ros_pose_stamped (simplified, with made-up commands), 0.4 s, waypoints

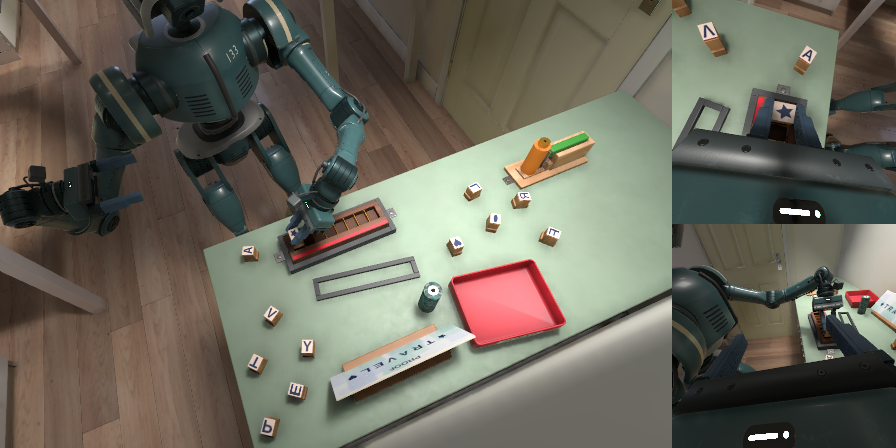R 282 -284 279, 24 96 -12, 97 -23 10, 110. L 506 -66 88, -16 -61 -77, -97 26 -1, 29. Base. Camera 938 -208 884, -42 26 -87, 61 79 -7
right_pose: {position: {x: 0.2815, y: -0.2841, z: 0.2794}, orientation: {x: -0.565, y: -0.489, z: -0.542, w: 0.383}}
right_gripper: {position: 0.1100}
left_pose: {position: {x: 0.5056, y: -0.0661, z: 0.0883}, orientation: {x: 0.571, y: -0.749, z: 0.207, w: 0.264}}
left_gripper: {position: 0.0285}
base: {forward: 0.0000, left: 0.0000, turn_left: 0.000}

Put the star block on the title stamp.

left_pose: {position: {x: 0.5054, y: -0.0656, z: 0.0833}, orientation: {x: 0.572, y: -0.749, z: 0.207, w: 0.264}}
left_gripper: {position: 0.0229}
